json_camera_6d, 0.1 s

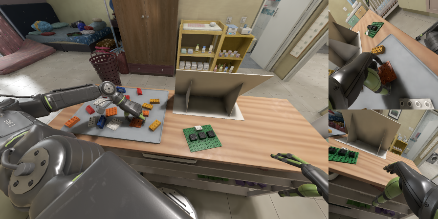R 405 228 386, -24 37 90, 24 -87 43, 96, tips 15 -12 123, 21 106 124, 4 106 125, -13 107 122, -28 104 102. L -156 67 610, 0 68 74, -98 -13 13, 41, tips 15 -8 118, 15 -85 118, 6 -44 74, -10 -40 66, -21 -39 60. Base. Head 33 47. Camera 510, 0 -68 -73
{"right": {"position": [0.405, 0.228, 0.386], "rotation": [-0.942, -0.315, -0.119, 0.238, -0.873, 0.426], "gripper": 0.096, "thumb": [0.015, -0.012, 0.123], "index": [0.021, 0.106, 0.124], "middle": [0.004, 0.106, 0.125], "ring": [-0.013, 0.107, 0.122], "little": [-0.028, 0.104, 0.102]}, "left": {"position": [-0.156, 0.067, 0.610], "rotation": [-0.185, 0.723, -0.666, -0.983, -0.135, 0.126], "gripper": 0.041, "thumb": [0.015, -0.008, 0.118], "index": [0.015, -0.085, 0.118], "middle": [0.006, -0.044, 0.074], "ring": [-0.010, -0.040, 0.066], "little": [-0.021, -0.039, 0.060]}, "base": [0.000, 0.000, 0.000], "head": [0.582, 0.819]}

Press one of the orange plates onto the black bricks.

{"right": {"position": [0.405, 0.228, 0.386], "rotation": [-0.941, -0.316, -0.119, 0.238, -0.872, 0.427], "gripper": 0.096, "thumb": [0.015, -0.012, 0.123], "index": [0.021, 0.106, 0.124], "middle": [0.004, 0.106, 0.125], "ring": [-0.013, 0.107, 0.122], "little": [-0.028, 0.104, 0.102]}, "left": {"position": [-0.156, 0.070, 0.613], "rotation": [-0.184, 0.723, -0.666, -0.983, -0.134, 0.126], "gripper": 0.034, "thumb": [0.015, -0.014, 0.109], "index": [0.015, -0.080, 0.110], "middle": [0.006, -0.044, 0.074], "ring": [-0.010, -0.040, 0.066], "little": [-0.021, -0.039, 0.059]}, "base": [0.000, 0.000, 0.000], "head": [0.582, 0.819]}
